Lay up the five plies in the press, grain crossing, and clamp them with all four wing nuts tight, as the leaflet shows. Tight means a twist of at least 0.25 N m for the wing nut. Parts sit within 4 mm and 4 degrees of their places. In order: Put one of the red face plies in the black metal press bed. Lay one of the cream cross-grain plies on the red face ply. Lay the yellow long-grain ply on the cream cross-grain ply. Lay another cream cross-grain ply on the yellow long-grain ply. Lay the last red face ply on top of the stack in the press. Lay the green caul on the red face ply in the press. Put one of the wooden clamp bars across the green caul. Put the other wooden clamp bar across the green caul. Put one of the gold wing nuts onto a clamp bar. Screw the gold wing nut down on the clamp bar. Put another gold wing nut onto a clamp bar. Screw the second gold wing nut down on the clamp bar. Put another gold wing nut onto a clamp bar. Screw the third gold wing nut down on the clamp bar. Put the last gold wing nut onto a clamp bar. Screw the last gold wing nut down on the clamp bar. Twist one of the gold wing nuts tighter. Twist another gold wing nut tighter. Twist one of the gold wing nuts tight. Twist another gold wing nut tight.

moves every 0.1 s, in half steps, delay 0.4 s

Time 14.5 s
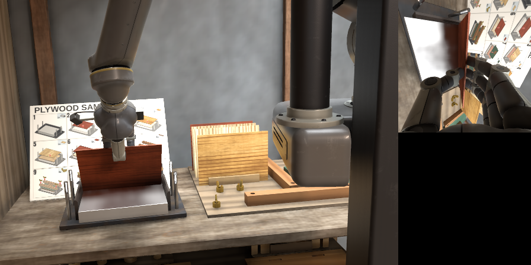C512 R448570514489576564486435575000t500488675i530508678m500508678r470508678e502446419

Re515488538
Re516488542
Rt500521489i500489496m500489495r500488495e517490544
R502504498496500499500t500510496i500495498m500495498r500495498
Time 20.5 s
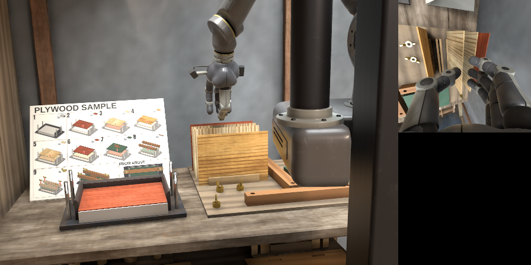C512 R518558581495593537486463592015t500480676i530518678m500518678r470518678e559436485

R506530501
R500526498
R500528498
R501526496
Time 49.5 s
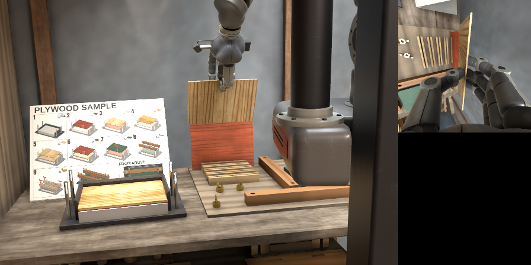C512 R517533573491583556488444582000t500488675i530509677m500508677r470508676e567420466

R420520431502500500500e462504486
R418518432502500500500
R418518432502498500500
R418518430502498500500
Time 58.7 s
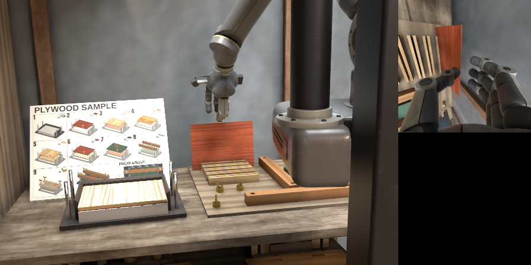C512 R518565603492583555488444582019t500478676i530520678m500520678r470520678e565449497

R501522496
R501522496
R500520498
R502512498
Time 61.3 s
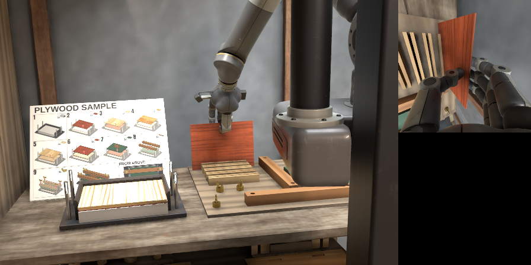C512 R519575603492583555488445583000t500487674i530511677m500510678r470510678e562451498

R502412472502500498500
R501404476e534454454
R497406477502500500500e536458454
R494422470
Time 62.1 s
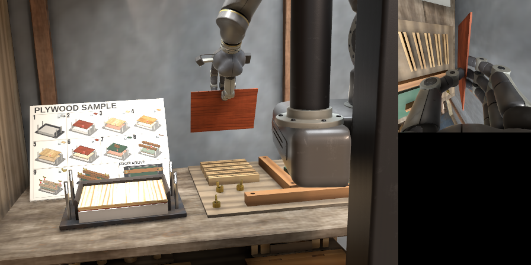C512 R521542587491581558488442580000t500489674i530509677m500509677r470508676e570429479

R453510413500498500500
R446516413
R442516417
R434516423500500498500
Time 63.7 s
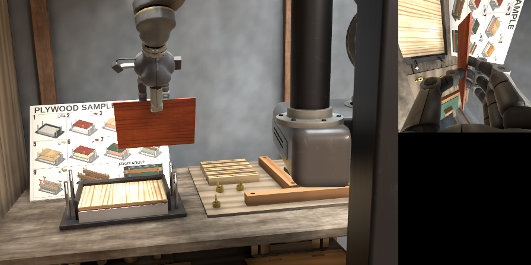C512 R466544525490579560486439578000t500488674i530509677m500509677r470509677e541424457

R473540484
R489546494
R498548498
R500530498
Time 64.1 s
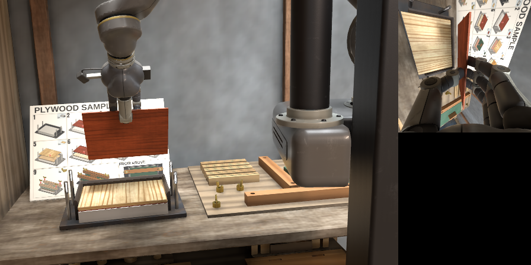C512 R450549515489578561486438577000t500488675i530509677m500509677r470509677e530430457

hold
hold
hold
R502514502504500499500
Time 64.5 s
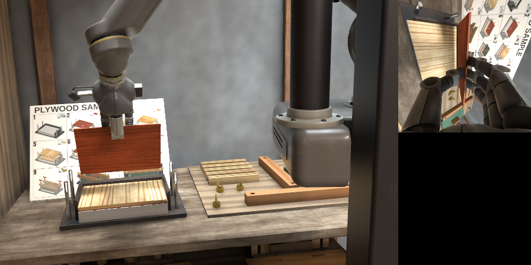C512 R448558514488578561486438577000t500488675i530509677m500509677r470509677e525435459

R500526502508500500500
R500528502508502502500
R500524502506502501500
R502524502504500501500
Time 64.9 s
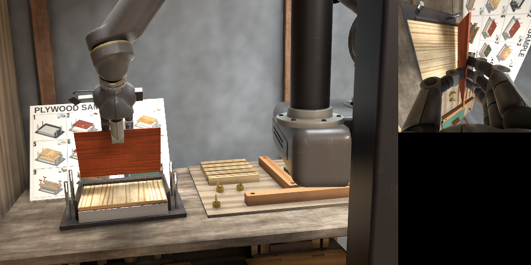C512 R448559514488578561486438577000t500488675i530509677m500509677r470509677e525435459

R500520500
R500512498
hold
Rt500521489i500489495r500489495
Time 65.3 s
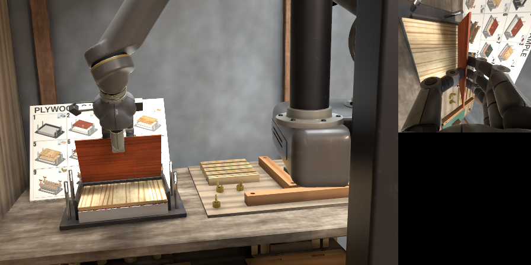C512 R448566515489575565487434574000t500488675i530509677m500509677r470509677e519440459

hold
R500500498498500500500t500516492i500492496m500492497r500492496
R501502494492500498500t500506498i500497499m500497499r500497499
R502504490488500498500t500499500i500501500m500501500r500501500
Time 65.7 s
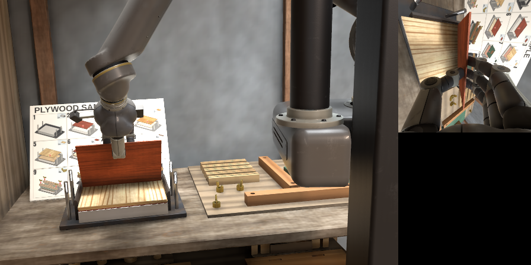C512 R448568515488575566487433573000t500488675i530509677m500509677r470509677e519440459

R504516482490500498500t500498500i500502500m500502500r500502500
R505528476t500497500i500503500m500503500r500503500
R506538473t500496500i500504500m500504500r500504500
R506540473t500486500i500513501m500513501r500513501
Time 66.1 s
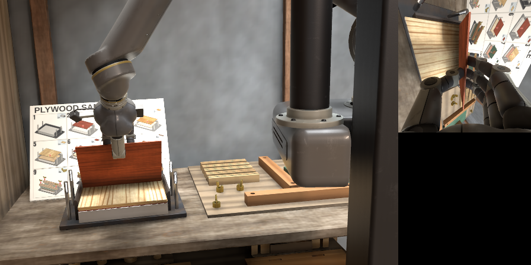C512 R448569513489578562486437577000t500487675i530510677m500510677r470509677e520440460

R506544473i500514501m500514501r500514501
R505546476t500489500
R504544480
R504540482
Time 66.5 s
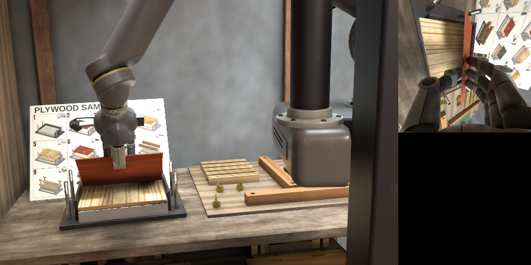C512 R449576508489579560486439578010t500481675i530515677m500515678r470515678e516443460

R503536486i500501500
R502530488
R504522478
R506512469
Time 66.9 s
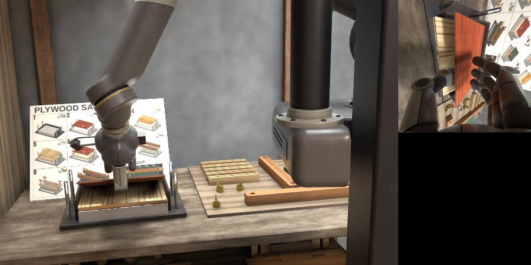C512 R450585504489579560486439578031t500471676i530526678m500526678r470526678e512447459

R505510475
R502512488
R500514498t500501501
R500512502
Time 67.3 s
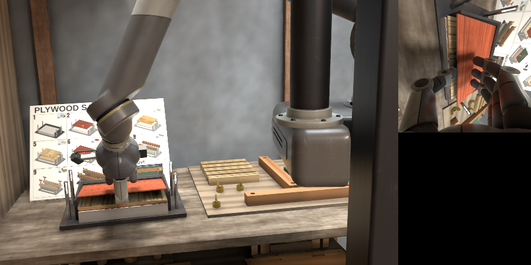C512 R451591499489579560486439578032t500470676i530526678m500526678r470526678e509451459

R500506502t500501500
R499502504
hold
hold
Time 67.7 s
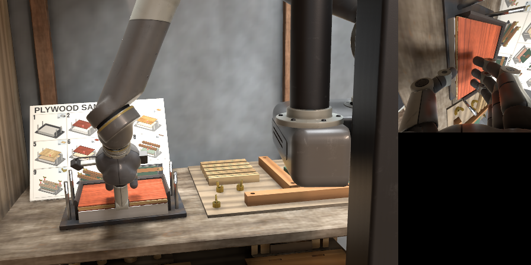C512 R451594497489579560486439578032t500471676i530526678m500526678r470526678e507453458

hold
R507472497t500498500i500502500m500502500r500502500
R517446497500504502500
R541442508495512505500
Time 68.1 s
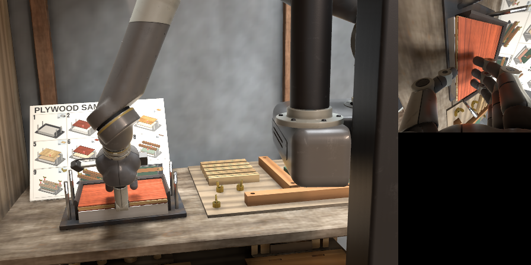C512 R451594498489579560486439578031t500472676i530526678m500526678r470526678e507454458

R567454522491522506500
R583460535490526508500
R592462539490528508500
R594460538488530508500
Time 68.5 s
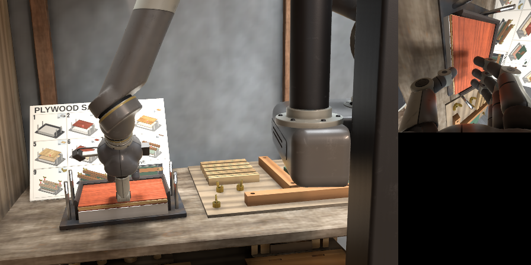C512 R455585498490580560490440579034t500470676i530528678m500528678r470528678e513446458

R592462537488530508500
R592466537488530508500
R592468537490530508500
R594474540490528510500
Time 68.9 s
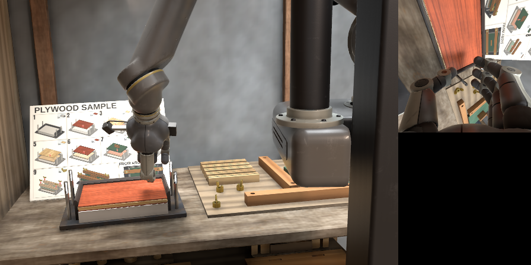C512 R475577506497584555511446583035t500470676i530528678m500528678r470528679e528434462

R596482540492528511500
R598492540492530511500
R596498538494530511500
R596504538495528513500
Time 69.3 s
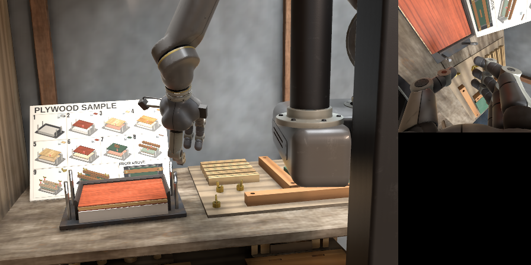C512 R493570513501587549531453583035t500470676i530528678m500528678r470528679e540427462

R598508539495528513500
R600512541494530511500
R600512541494530511500
R598512540492528511500
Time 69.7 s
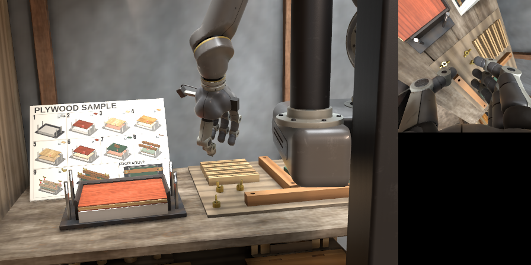C512 R514569522503590543552462576035t500470676i530528678m500528678r470528679e552422463

R598510539490528510500
R598512540488528510500
R598514540490528510500e581516535
R600516539494530511500
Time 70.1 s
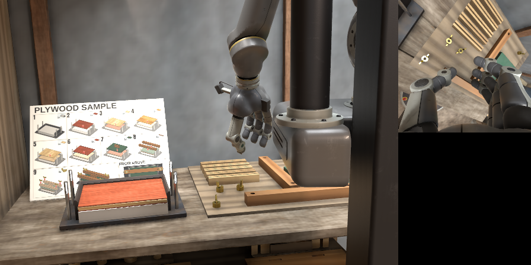C512 R536572531504592538571471564035t500470676i530528678m500528678r470528679e562422466

R598516539498530512500
R596516538505530513500
R597516536511530515500
R599514537514530513500
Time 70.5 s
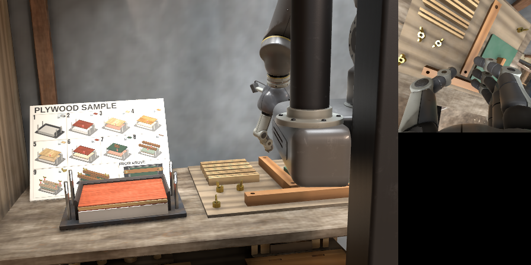C512 R561575541504596529587483545035t500470676i530528678m500528678r470528679e581425474

R595518536514528513500
R571526531513522509500
R546530526511514504500
R519516518
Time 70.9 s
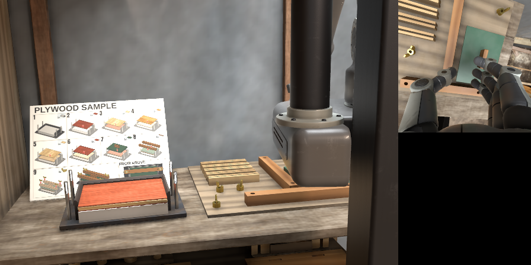C512 R582579550501594534597491523035t500470676i530528678m500528678r470528679e590428478

hold
hold
hold
hold
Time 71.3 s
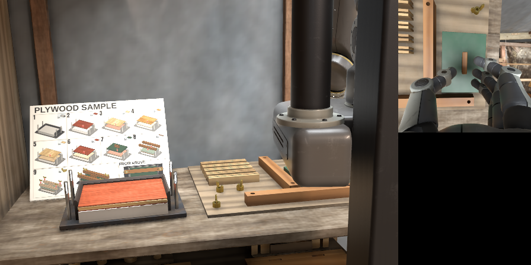C512 R593584556500592540599495512035t500470676i530528678m500528678r470528679e587432483

hold
hold
hold
hold
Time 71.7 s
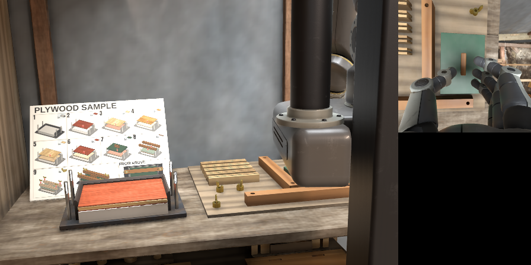C512 R593584556500591541599495512035t500470676i530528678m500528678r470528679e585433484

R500522508
R502544513
R499548514e463540541
R499538514502500500500e466534534
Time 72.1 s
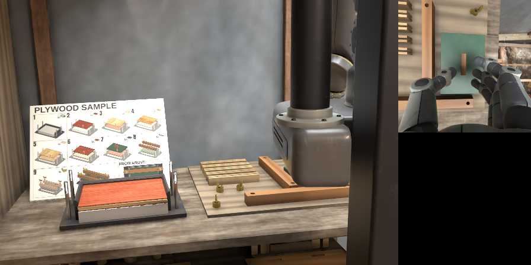C512 R593584556500591541599494512035t500470676i530528678m500528678r470528679e585433484

R500530508e478530526
R503528507e483526521
R500526508e486524520
R500524508e489522516
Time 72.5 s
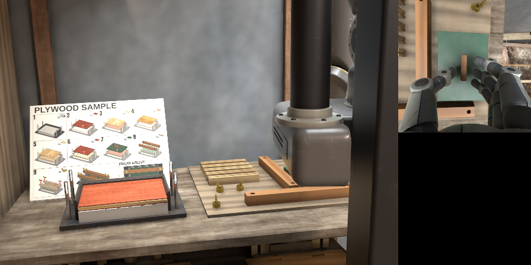C512 R593593559500591541599495512035t500470676i530528678m500528678r470528679e579440492

Re492514511
R502504500
Rr500501500
hold
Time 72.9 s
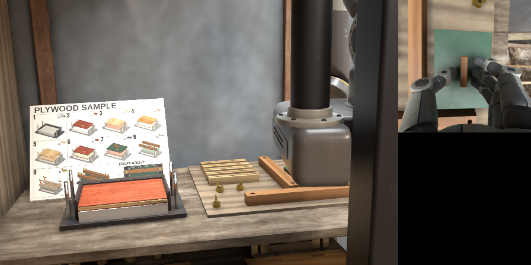C512 R593599561500591541599495512035t500470676i530528678m500528678r470528678e577446496

Rt500504500i500495500m500495500r500497501
Rt500505500m500494500r500496501
Rt500505500i500495500m500494500
Rt500505500i500495500m500494500r500495500
Rt500505500i500495500m500494500r500494500
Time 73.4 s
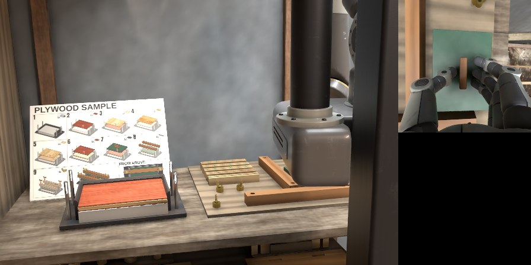C512 R593599561500591541599494512035t500470676i530528678m500528678r470527677e576446497

Rt500505500i500495500m500494500
Rt500499500i500495500m500494500r500494500
Ri500495500m500494500r500493500
R498504500i500495500m500494500
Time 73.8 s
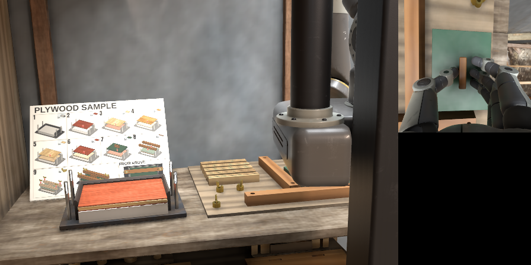C512 R594599561501591541599494512022t500475676i530522678m500520679r470525678e576446496

Ri500494500m500494500r500493499
Ri500494500m500494500r500492499
Ri500494500m500499499
Ri500499500r500494500
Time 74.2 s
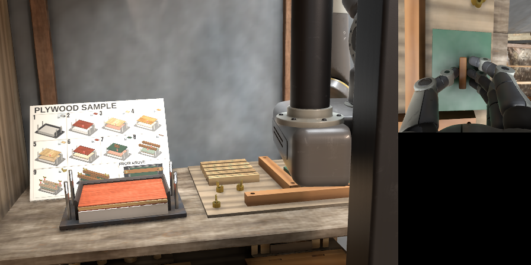C512 R594599561501591541599494512015t500475676i530516678m500513679r470522679e576446496

Rr500494500
Ri500500499
Rr500493499
Rr500493499
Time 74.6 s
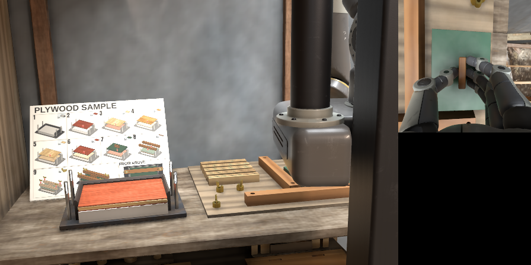C512 R594599561501591541599494511014t500474676i530511679m500511679r470516678e576446496

Rr500493499
Rt500505499i500497499m500497499r500497499
Rt500515495i500492497m500492497r500493497
Rt500524490i500487495m500487495r500488495
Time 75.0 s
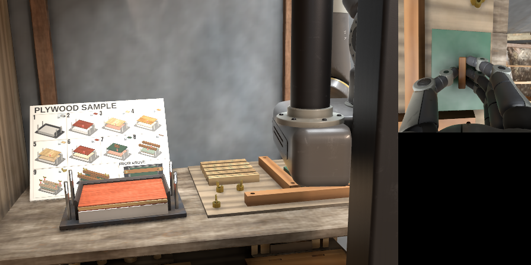C512 R594599561501591541599494512014t500474676i530512678m500512678r470512679e576446496

Rt500526488i500485493m500485493r500487494
Ri500485493m500485493r500486494
hold
Rr500487495
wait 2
R492474498500498502500
R488446498498496502500
R485430495500490500500
R473426490502484502500
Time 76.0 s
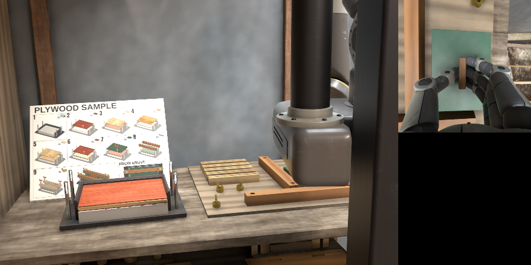C512 R594599561501591541599494511010t500477675i530510678m500510678r470510677e576446496

R464432488500482502500
R463440490500480500500
R459448490500478500500
R446454485500476502500e561488461
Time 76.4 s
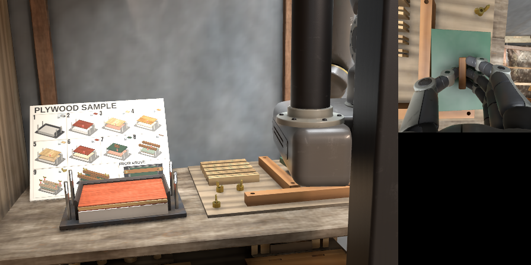C512 R589587559497592540598495519010t500477675i530510678m500510678r470510678e587435487

R429462479495474503500e549496471
R413472476493472503500e534500484
R405482474496470501500e511502498
R402488472500470502500e491500504
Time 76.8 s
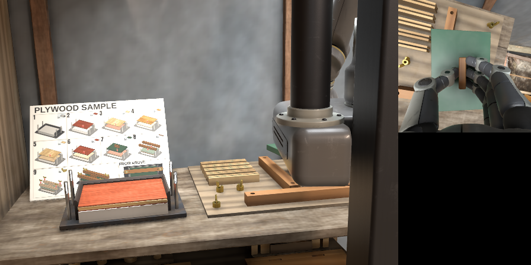C512 R580575557492592539594494534010t500477675i530510678m500510678r470510678e601430477

R400490469502472502500e480498506
R400488471504472503500e474498507
R404490472504470503500e472498507
R404490472504470501500e472500508
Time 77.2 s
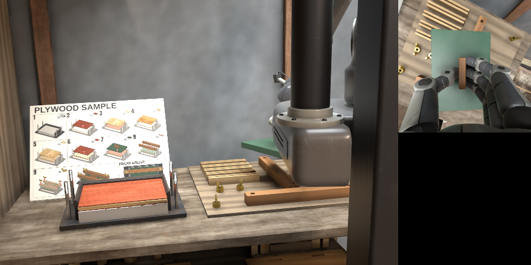C512 R562571552484593534586496552010t500477675i530510678m500510678r470510678e604429475

R402490470504472501500e474502509
R402488470502472502500e477506512
R404488470502472502500e484512517
R404488472502470502500e489520524
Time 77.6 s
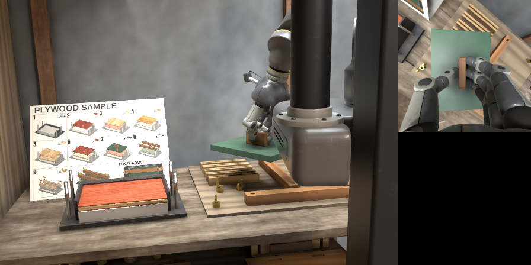C512 R538569544476592531570494571010t500477675i530510678m500510678r470510678e596428477

R403490474500470502500e488524530
R402490472500472502500e485526532
R402488472500472500500
R404488472500472500500
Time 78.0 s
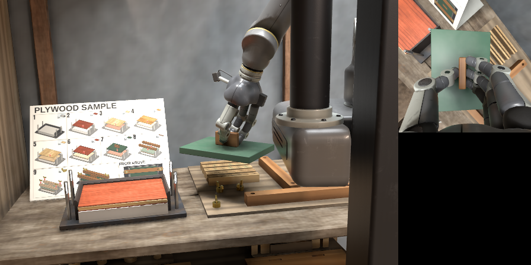C512 R516567538468591527553494585010t500477675i530510678m500510678r470510678e591430481

R404488472500472502500
R404490472500472502500
R404488472500470502500e468540536
R404488472500470500500e466544538
